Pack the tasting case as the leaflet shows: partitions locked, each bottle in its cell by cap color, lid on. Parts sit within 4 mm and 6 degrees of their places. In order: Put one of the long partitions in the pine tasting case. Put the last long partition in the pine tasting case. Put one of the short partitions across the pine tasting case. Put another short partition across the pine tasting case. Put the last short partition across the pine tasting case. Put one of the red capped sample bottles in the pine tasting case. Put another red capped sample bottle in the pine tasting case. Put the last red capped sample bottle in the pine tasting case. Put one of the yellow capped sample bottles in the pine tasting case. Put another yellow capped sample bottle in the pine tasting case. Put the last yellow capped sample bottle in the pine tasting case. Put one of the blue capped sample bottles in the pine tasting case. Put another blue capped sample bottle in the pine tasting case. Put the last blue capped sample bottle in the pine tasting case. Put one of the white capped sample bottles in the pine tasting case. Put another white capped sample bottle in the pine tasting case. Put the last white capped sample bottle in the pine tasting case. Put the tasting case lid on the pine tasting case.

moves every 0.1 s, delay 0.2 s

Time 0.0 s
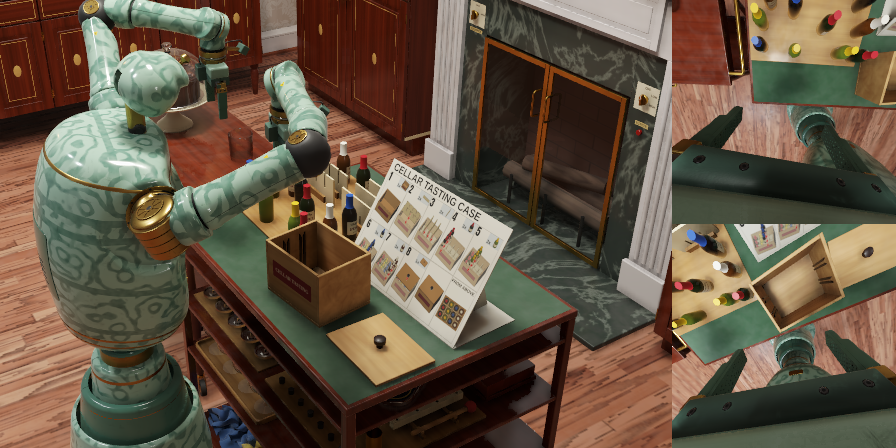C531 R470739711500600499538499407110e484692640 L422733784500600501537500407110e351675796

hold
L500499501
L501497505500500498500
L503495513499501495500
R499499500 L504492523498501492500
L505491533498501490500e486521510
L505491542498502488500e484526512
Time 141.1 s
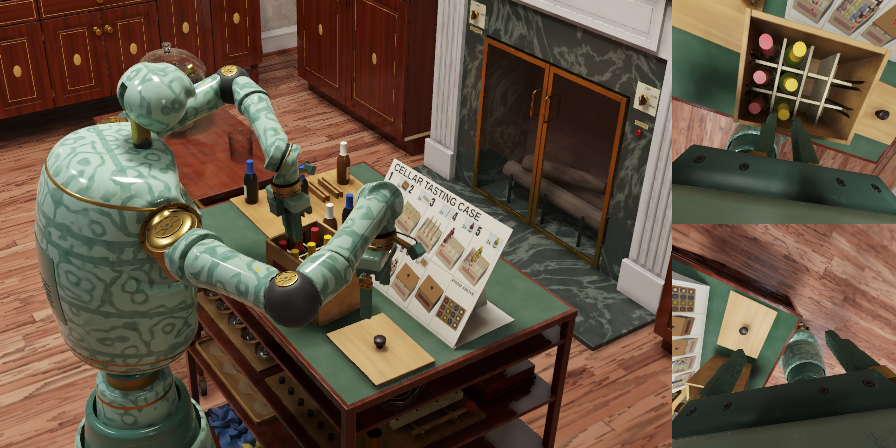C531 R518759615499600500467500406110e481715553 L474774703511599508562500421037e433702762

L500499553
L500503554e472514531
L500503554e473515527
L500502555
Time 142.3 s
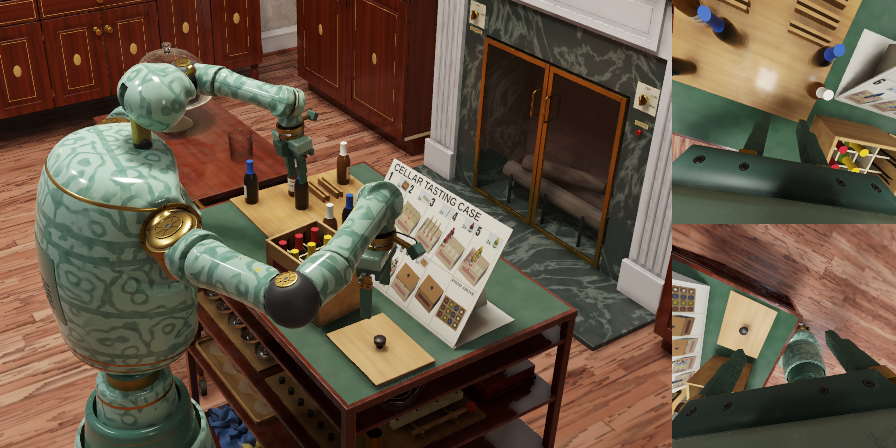C531 R518759615499600500467500406110e481715553 L474772769510599509562501422036e400714789

L500502554
L500502553
L501503550
L501505544
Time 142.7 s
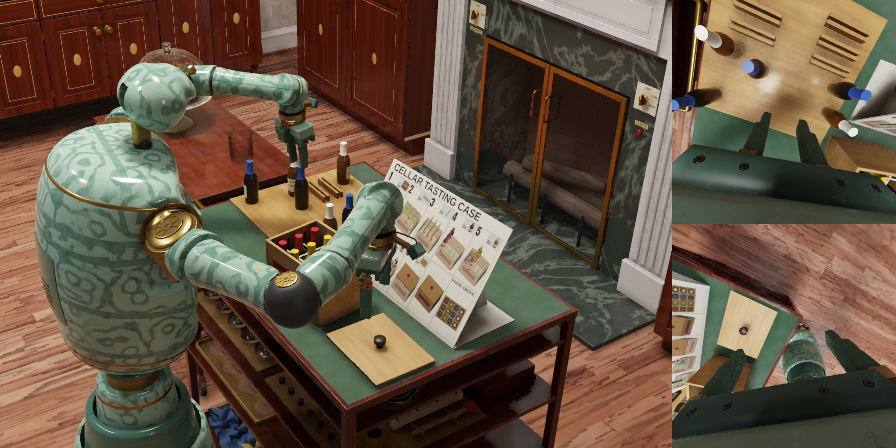C531 R518759615499600500467500406110e481715553 L474773792509599509562501422036e396717791

L501509534
L501513519
L501514507
L501510501
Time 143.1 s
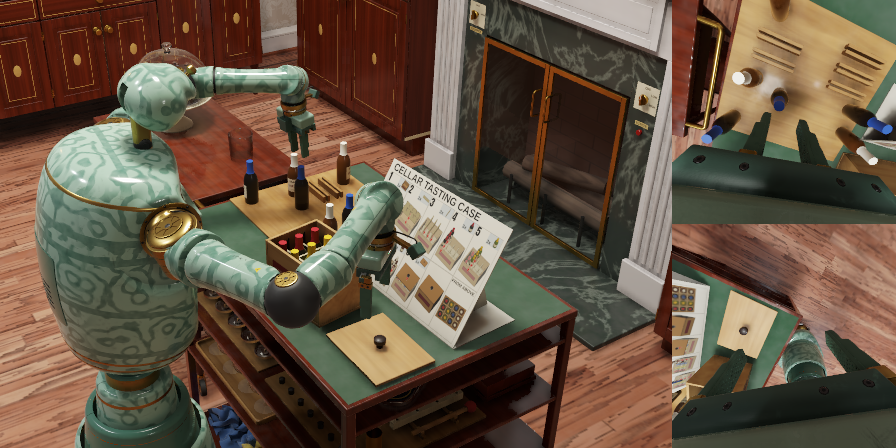C531 R518759615499600500467500406110e481715553 L474777809508599509563502422036e398720791

L500506500
L500503499
hold
hold
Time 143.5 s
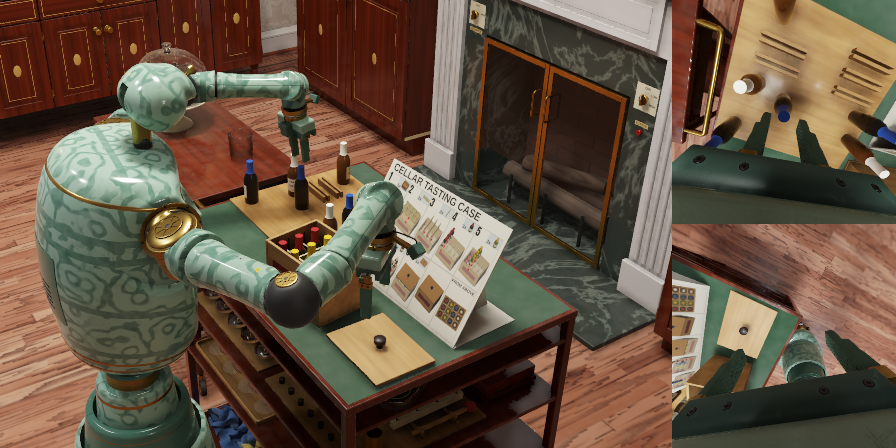C531 R518759615499600500467500406110e481715553 L474781810509599510562502422036e398722791

hold
hold
L500509500
L500518500
L500522500
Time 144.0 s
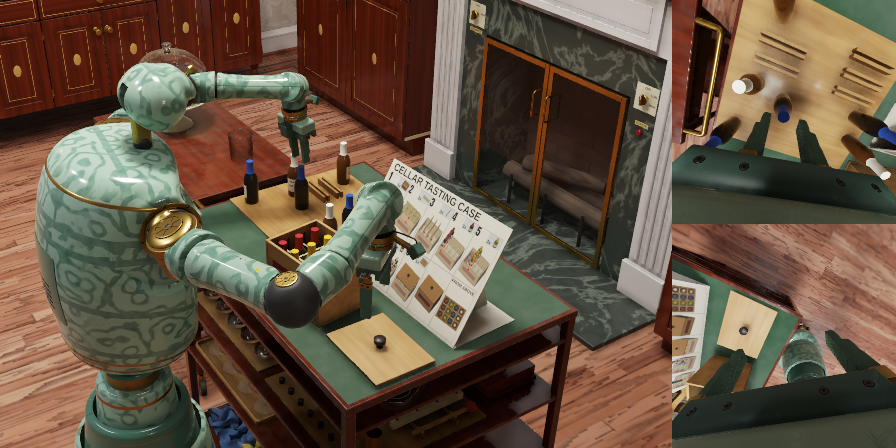C531 R518759615499600500467500406110e481715553 L474781810509599510562502422036e398723791

L500518500
L499511500
hold
hold
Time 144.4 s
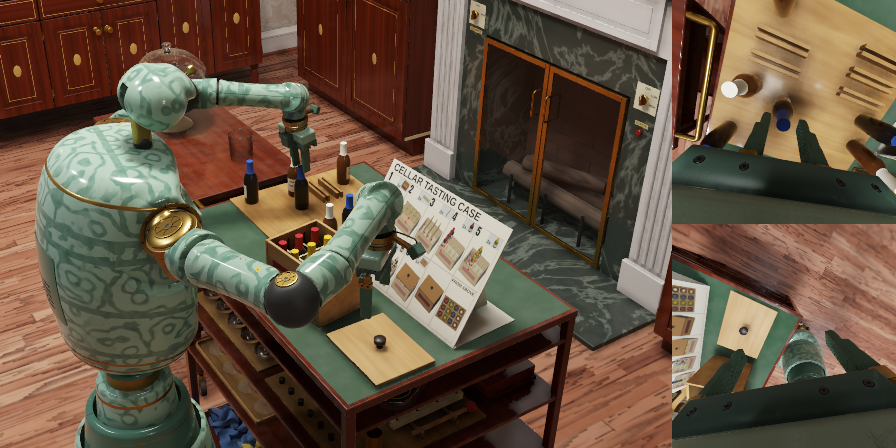C531 R518759615499600500467500406110e481715553 L475790810509599510562502422036e399726791

L499500500500500500464
hold
hold
hold
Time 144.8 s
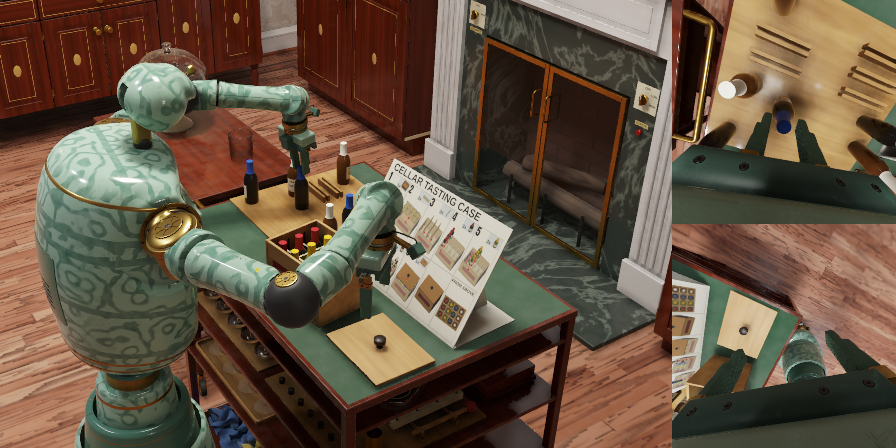C531 R518759615499600500467500406110e481715553 L474790810509599510562502422019e398726791

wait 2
L500489500
L500478499
L500463499
L499452499e500478500
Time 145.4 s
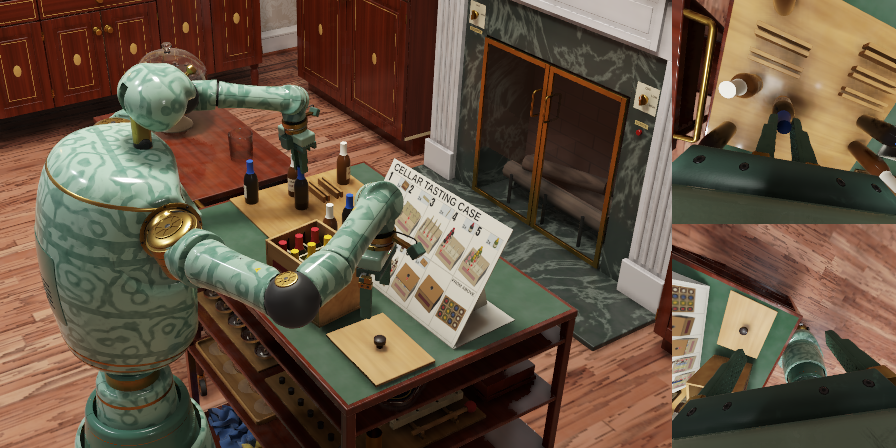C531 R518759615499600500467500406110e481715553 L474788810509599510562502422019e398724791

L500446499e500474498
L501446497500501500500e502473496
L503448488e503475495
L505454477
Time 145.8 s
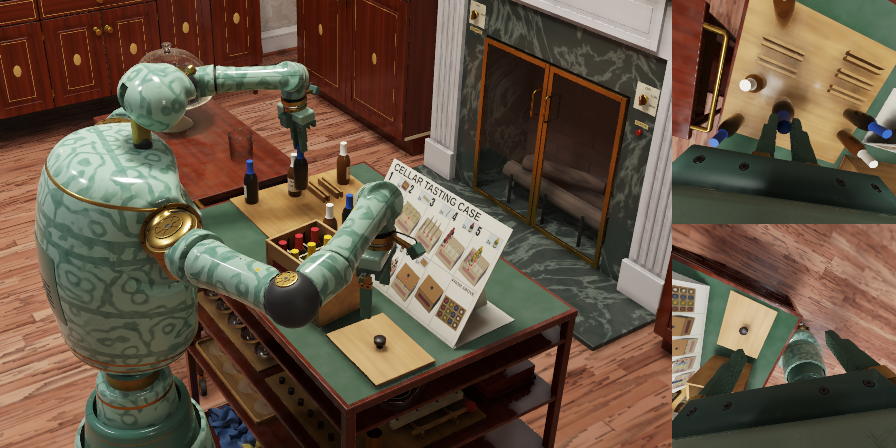C531 R518759615499600500467500406110e481714553 L474768810509599510562502422019e398715790

L509469463
L512482453
L513491448
L513494447
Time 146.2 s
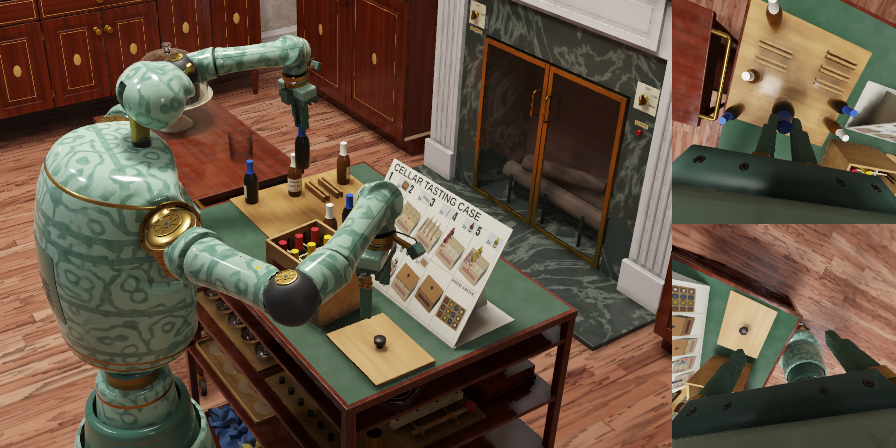C531 R518759615499600500467500406110e481714553 L477753798509599510562502422019e401707788

L512496447
L512495447
L513496447
L513496447
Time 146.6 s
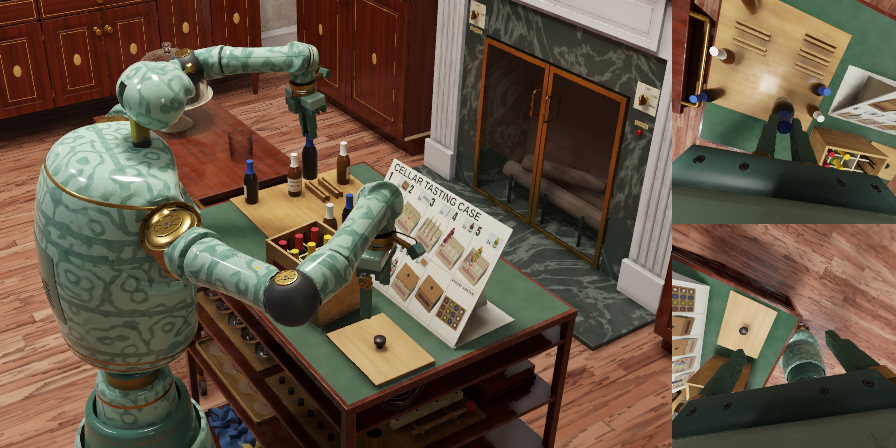C531 R518759615499600500467500406110e481714553 L483751776509599510562502422019e408703784

L513496447
L512495447
L512495448
L513495448
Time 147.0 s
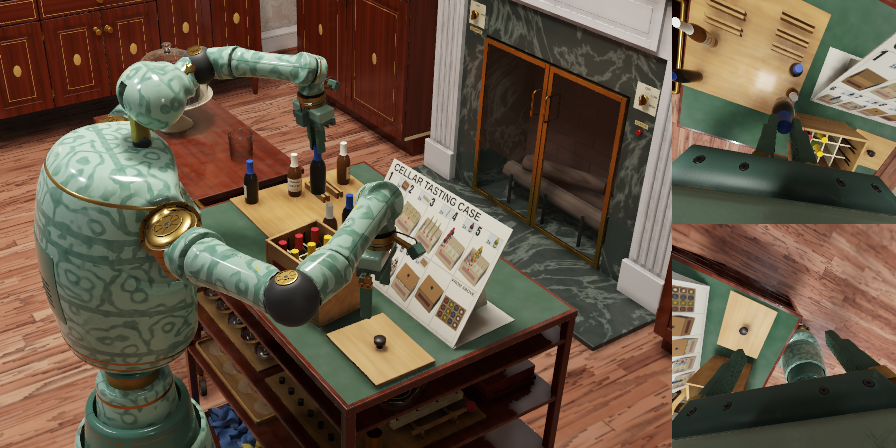C531 R518759615499600500467500406110e481714553 L489749754509599510562502422019e418698775

L513496448
L512496447
L512496448500500499500
L512496450
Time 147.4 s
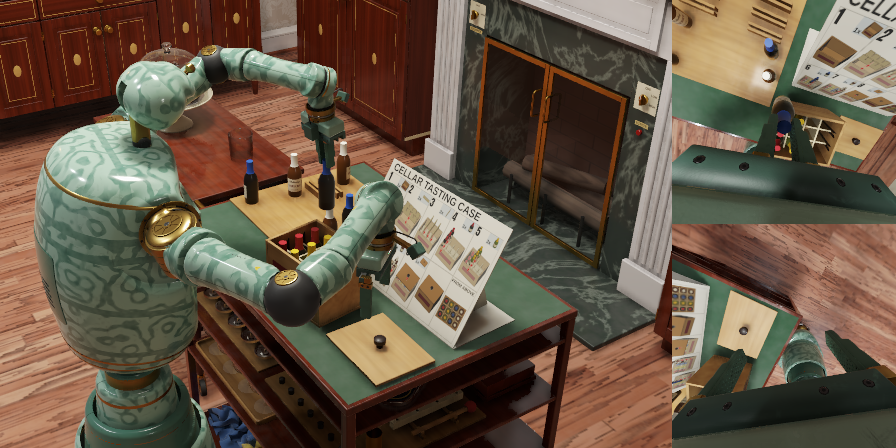C531 R518759615499600500467500406110e481714553 L495748732509599510562502422019e429694763

L511498456
L508502463
L505509477
L502514489
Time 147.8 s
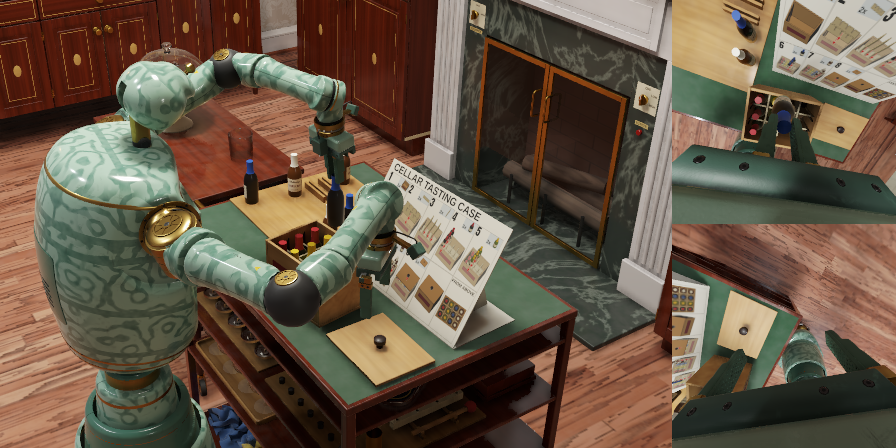C531 R518759615499600500467500406110e481714553 L500747712510599510562502422019e437693749

L500512497
L500507500
L499503501
hold
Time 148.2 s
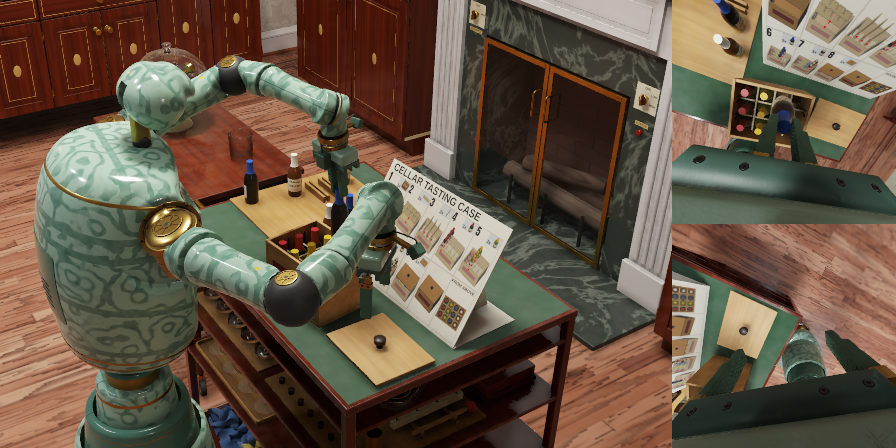C531 R518759615499600500467500406110e481714553 L501752707510599510562501422019e439695748

hold
hold
L500505500
L501510500500499500500
L500513500
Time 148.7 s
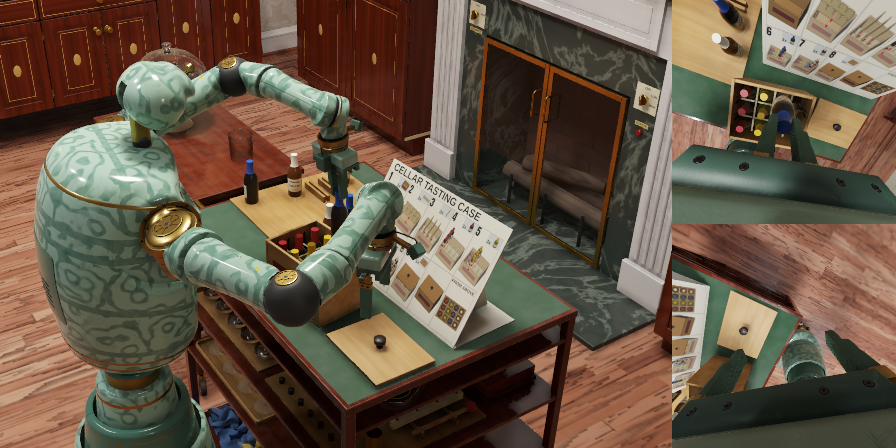C531 R518759615499600500467500406110e481714553 L501753708510599510562501422019e439696748

L500513500
L499518500
L499522500
L499521500
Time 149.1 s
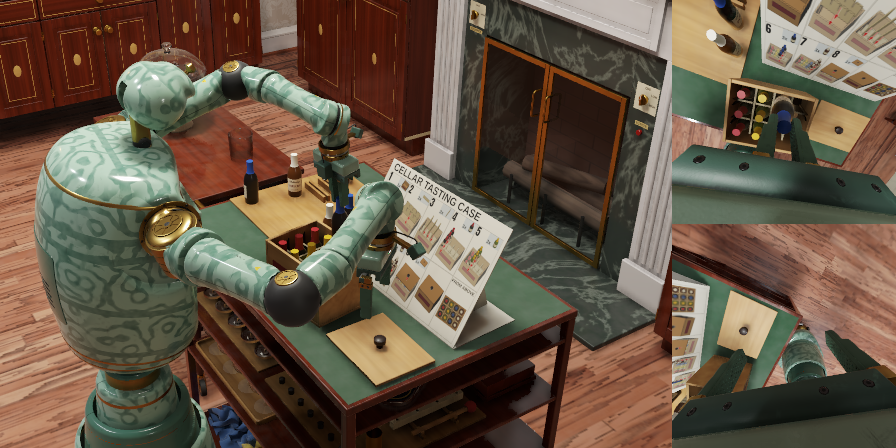C531 R518759615499600500467500406110e481714553 L501759708510599510563501422019e440700749

L499518500
L499515500
L499514500
L499518500
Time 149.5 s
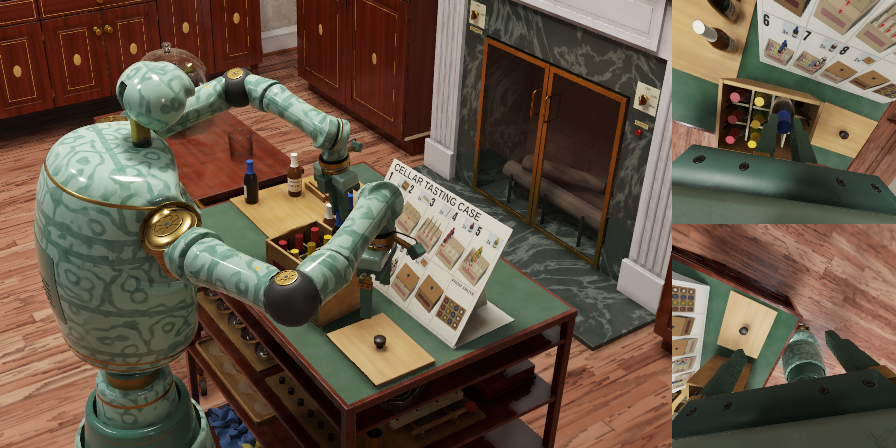C531 R518759615499600500467500406110e481714553 L501769708510599510563501422019e441704750

L499525499
L500530499
L499531500
L499527500
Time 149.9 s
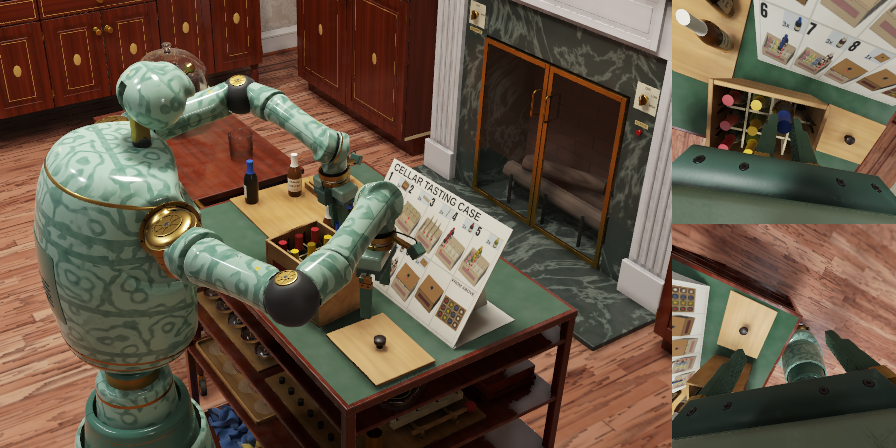C531 R518759615499600500467500406110e481714553 L501778707510599509562501422019e442711750

L499521500
L499514500
L499509500
L500504500
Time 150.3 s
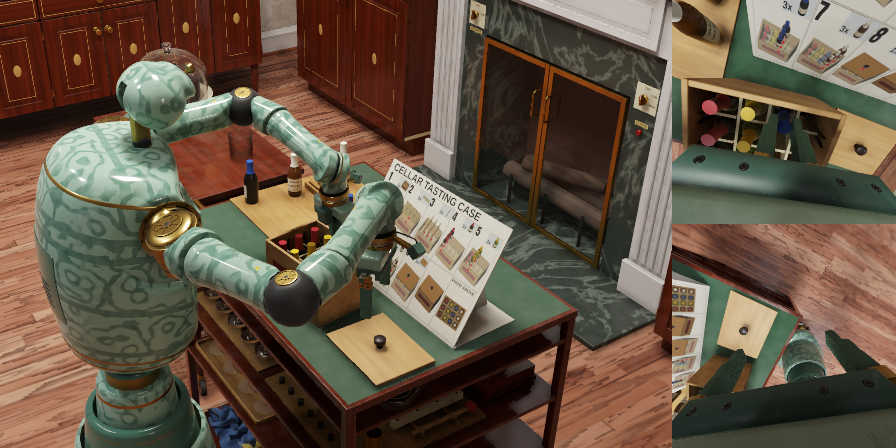C531 R518759615499600500467500406110e481714553 L501789707510599509562501422019e443717750

hold
hold
L499502500
L500499500
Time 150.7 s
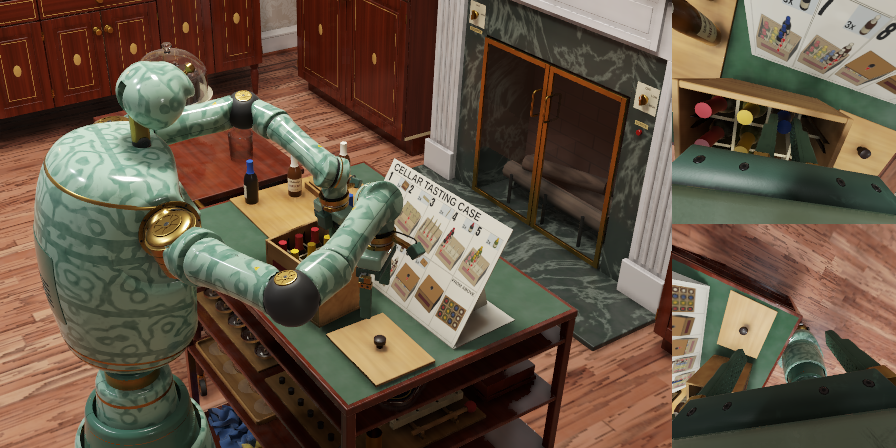C531 R518759615499600500467500406110e481714553 L501790707510599509562501422019e443717750

hold
hold
hold
L499500500500500500510
L499500500500500500503
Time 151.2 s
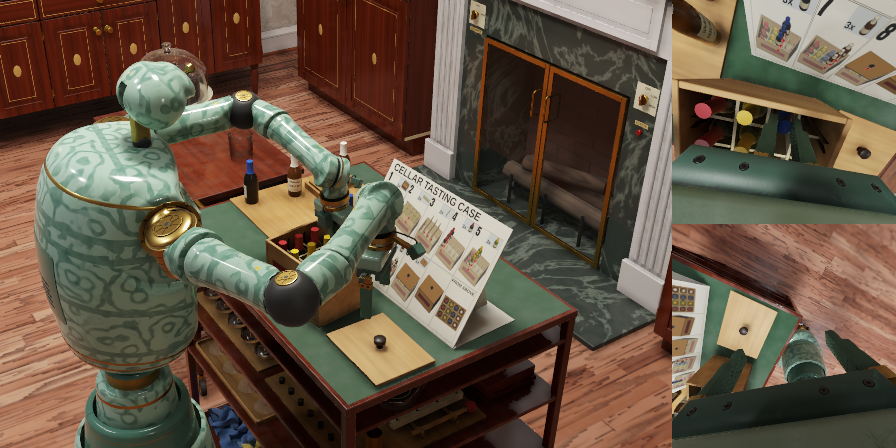C531 R518759615499600500467500406110e481714553 L501790707510599509562501422019e443717750

L499499500
L499491500
L499481500
L499467500
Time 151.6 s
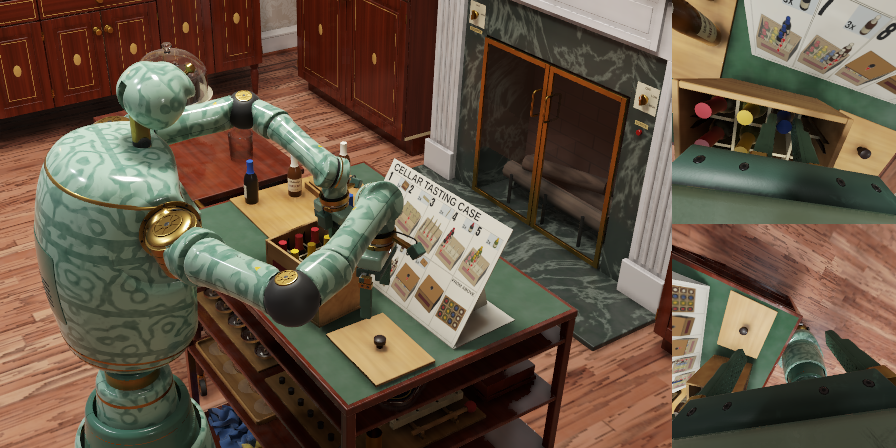C531 R518759615499600500467500406110e481714553 L501789707510599509562501422022e443716750

L498456501500500500515
L492458513
L483470529
L476486542
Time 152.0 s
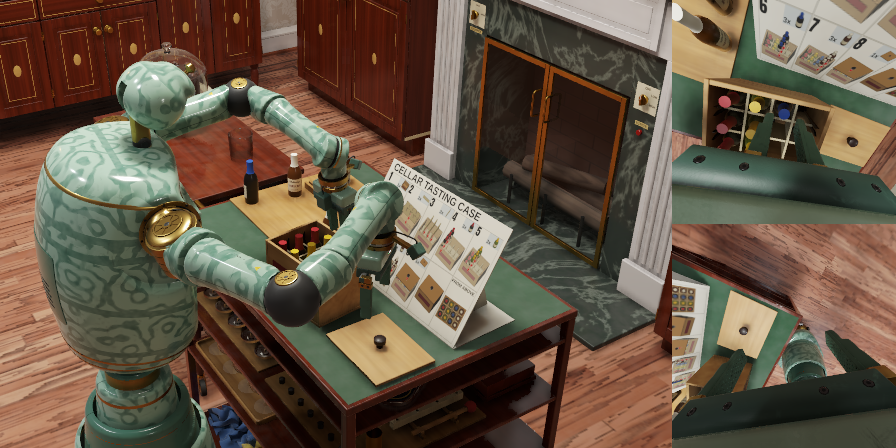C531 R518759615499600500467500406110e481714553 L500773709511599509562501422037e440707752

L473496548
L472502549
L471503549
L471503550
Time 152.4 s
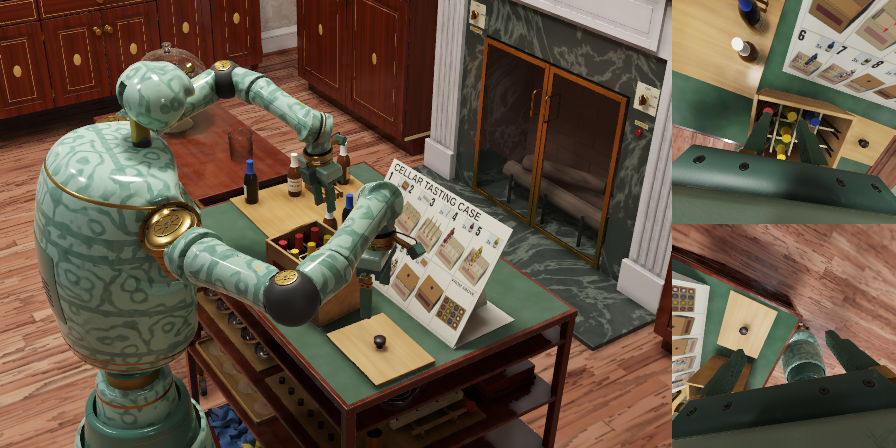C531 R518759615499600500467500406110e481714553 L489770728511599509562500422037e428704769

L471503550
L471503550
L471503550
L471503550
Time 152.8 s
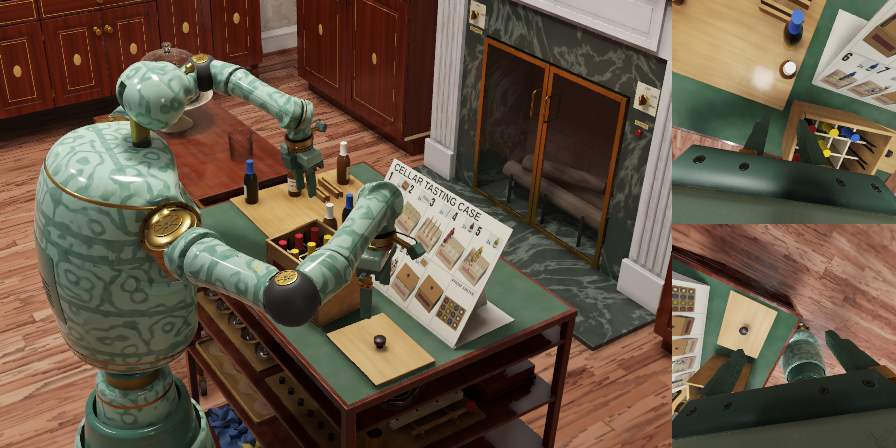C531 R518759615499600500467500406110e481714553 L478771749511599509562500422037e411706783

L471503550500500501500
L471502550
L472502549
L472502549
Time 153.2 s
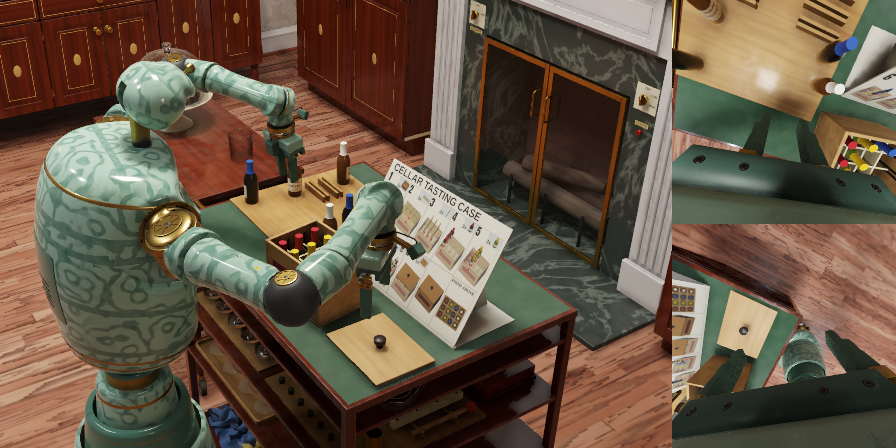C531 R518759615499600500467500406110e481714553 L465772770510599509562501422037e392710791

L472502549
L472502549
L472502548
L472502548
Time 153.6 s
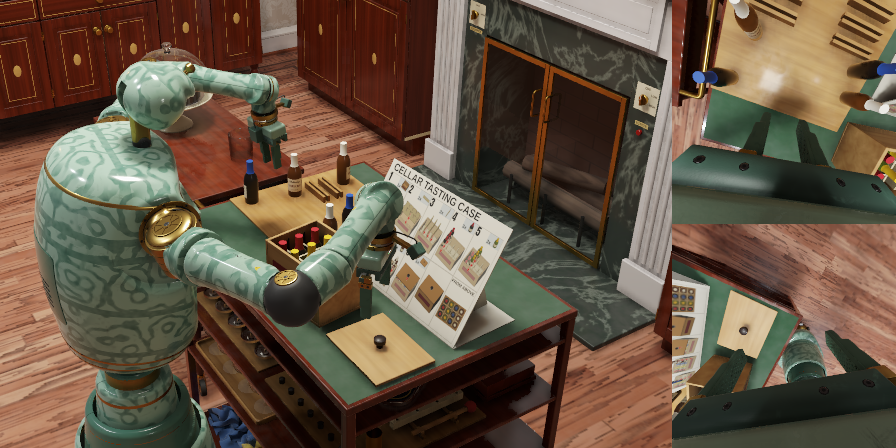C531 R518759615499600500467500406110e481714553 L454773790510599509562501422037e376715794

L472502548
L475503545
L478505539
L485510526
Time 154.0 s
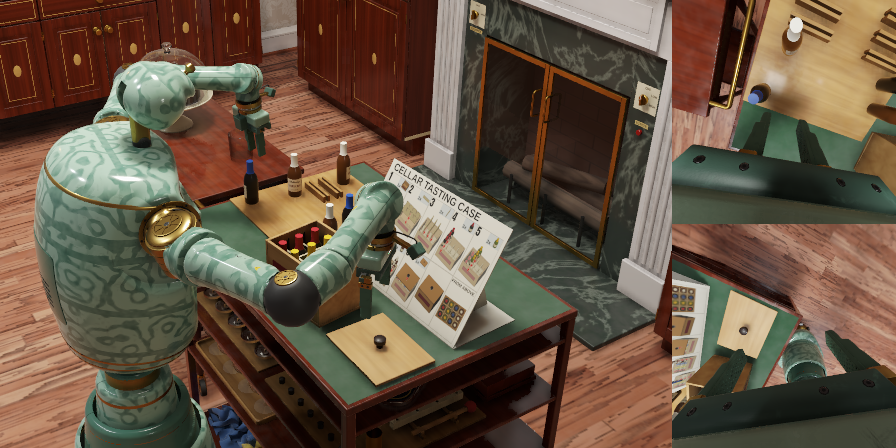C531 R518759615499600500467500406110e481714553 L442774810509599509562501422037e365718794

L492515514
L497514506
L499510502
L500505500
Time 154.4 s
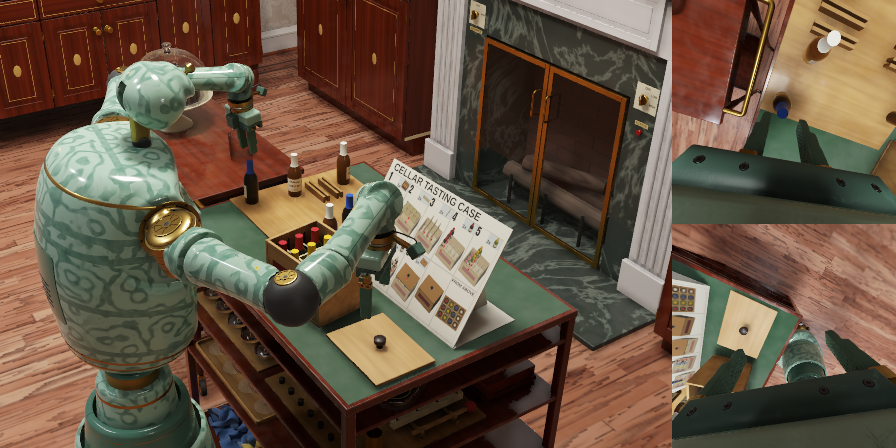C531 R518759615499600500467500406110e481714553 L438779818509599509562502422037e363720794

L500502499
hold
hold
hold
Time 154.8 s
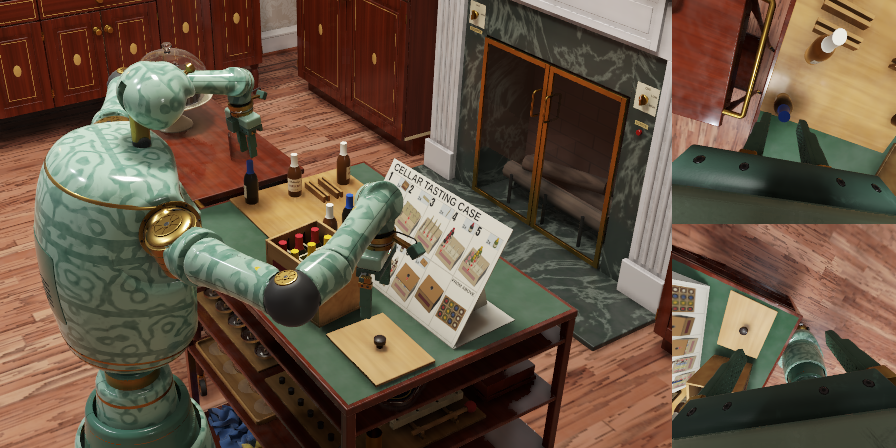C531 R518759615499600500467500406110e481714553 L438781818509599509562502422037e363721794

L500509500
L501518499
L501522499
L500519500
L499511500
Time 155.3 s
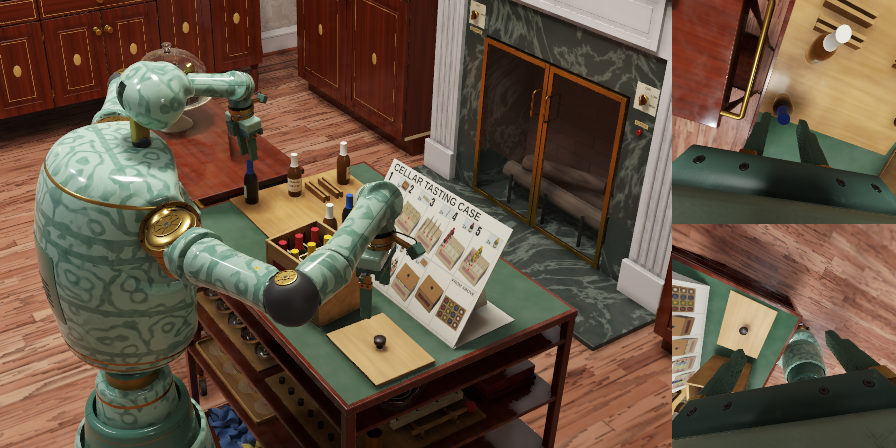C531 R518759615499600500467500406110e481714553 L438786818509599509562502422037e364722794

hold
hold
L500500500500500500464
hold
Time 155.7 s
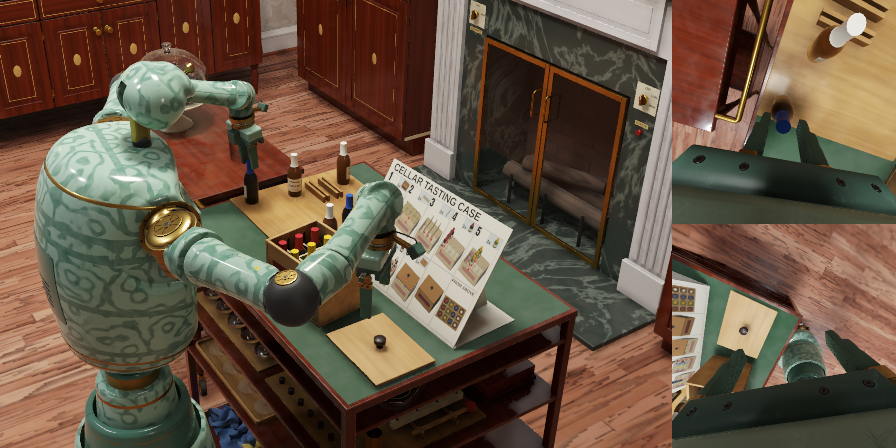C531 R518759615499600500467500406110e481714553 L438790818509599509562502422037e364723794

hold
hold
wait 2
L499490500
L499478500
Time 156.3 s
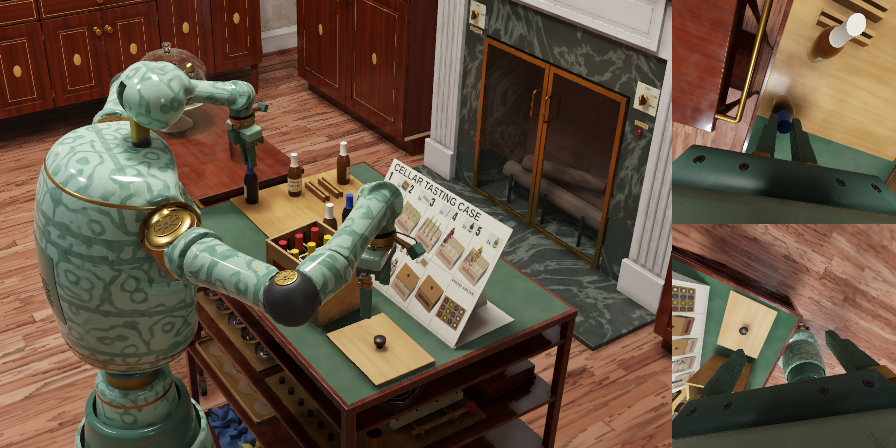C531 R518759615499600500467500406110e481714553 L438790818509599509562502422018e364723794

L500463499e498488500
L500452499
L500446499
L501446497
